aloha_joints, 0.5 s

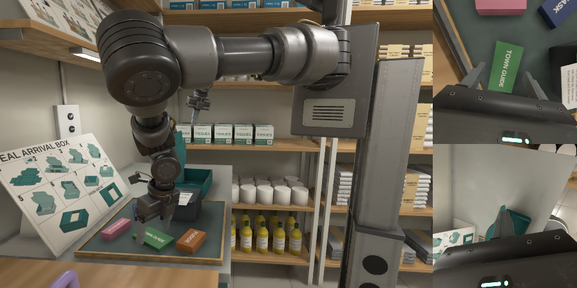R joints 113 18 -115 89 -70 3 24, 639 -187 299, 32 -7 -94, -67 -72 -17, 0. L joints 85 55 -124 113 -43 -27 -51, 457 363 42, 26 -4 -97, -17 -98 0, 80. Torso joints 865. Base. Camera 68 820 396, 40 -90 -18, -91 -40 1
[1.479, 0.966, -2.158, 1.972, -0.752, -0.467, -0.895, 0.73, 1.966, 0.320, -2.011, 1.551, -1.225, 0.050, 0.424, 0.00, 0.865, 0.000, 0.000, 0.000]

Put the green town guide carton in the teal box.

[1.440, 0.957, -2.157, 1.940, -0.712, -0.474, -0.925, 0.73, 1.965, 0.317, -2.012, 1.547, -1.224, 0.051, 0.422, 0.00, 0.865, 0.000, 0.000, 0.000]
